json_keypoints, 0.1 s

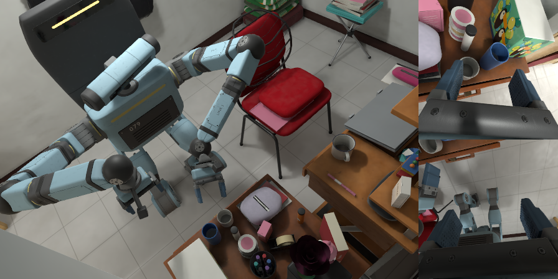R 577 -195 419, 0 0 -100, 0 -100 0, 94. L 643 -23 261, 74 -43 -52, -33 -90 27, 74. Camera 1094 -133 1191, -56 22 -80, 60 77 -21
{"right": {"points": [577.5, -194.8, 538.7, 577.5, -137.9, 418.7, 577.5, -251.9, 418.7]}, "left": {"points": [553.8, 27.8, 322.7, 627.5, -65.8, 273.4, 658.2, 19.3, 247.6]}}

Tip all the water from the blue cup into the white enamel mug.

{"right": {"points": [577.5, -195.2, 538.6, 577.5, -138.2, 418.6, 577.5, -252.2, 418.6]}, "left": {"points": [559.8, -1.3, 295.9, 631.6, -96.1, 246.2, 674.0, -12.6, 237.2]}}
